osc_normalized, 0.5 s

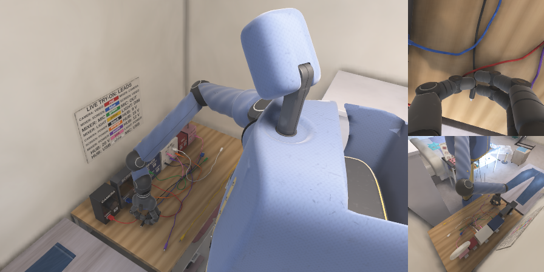R 562 -276 19, 1 2 -100, -100 -6 -1, 0, tips 0 -13 158, 15 6 160, -15 10 160. Base. Camera 96 514 1234, 19 -76 -61, -96 -28 4

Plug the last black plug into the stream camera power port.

[-0.001, -0.003, 0.034, 0.000, 0.000, 0.000, 1.00, 0.000, 0.000, 0.000, 0.000, 0.000, 0.000, 0.000, 0.000, 0.000, 0.000, 0.000, 0.000]
